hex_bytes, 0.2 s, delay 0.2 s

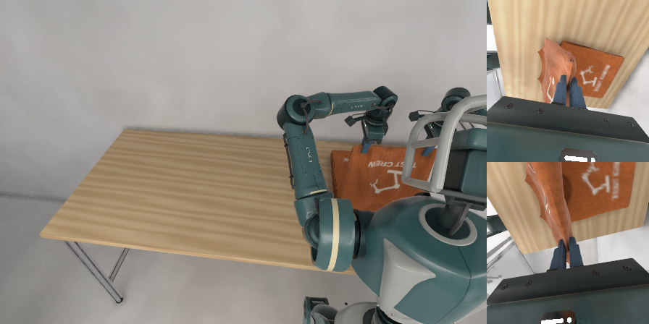R 611 634 738, 1 100 8, 14 -8 99, 8. L 410 636 766, 1 100 8, 15 -9 98, 7. Base. Camera 1751, -2 67 74, 100 4 0

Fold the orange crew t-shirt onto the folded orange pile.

7FD897876800800800F5D80789A8757E1805807F4B800800800
